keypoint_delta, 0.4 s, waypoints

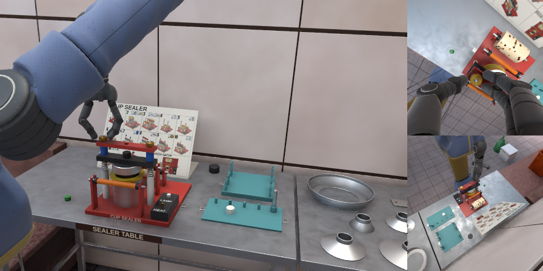R -332 394 1152, 0 100 0, 95 0 32, 30, tips 0 -27 177, 15 25 178, -15 26 178. Base. Camera 659, 1 32 95, 100 -4 0

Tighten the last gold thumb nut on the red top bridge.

R501501498516499472484500528t500499500i500500500m500500500 B500500500
